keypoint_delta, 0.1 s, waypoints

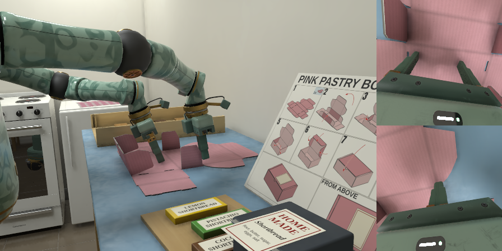R 36 282 957, 15 99 4, 33 -1 -94, 0. L -108 300 1045, 32 94 8, 24 0 -97, 96. Base. Camera 317, -1 20 98, 100 4 0

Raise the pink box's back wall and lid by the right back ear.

R487480496499500499499500499 L501513499497503499495498507 B500500500
